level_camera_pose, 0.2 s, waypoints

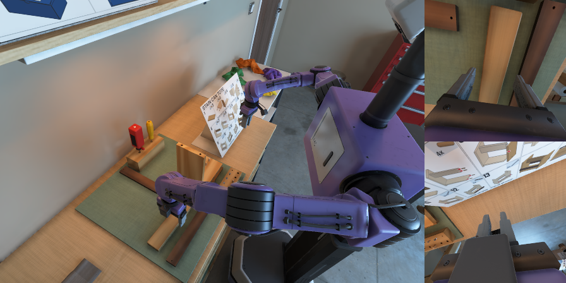R 241 735 896, 0 100 0, 64 0 77, 21. L -79 811 405, 0 100 0, 86 0 -51, 77. Base. Camera 874, 6 70 71, 100 -9 0
R560684474500600500564500577021 L480703351500600500586500449077 B500500500

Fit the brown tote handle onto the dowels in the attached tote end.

L480704352500600500586500449077
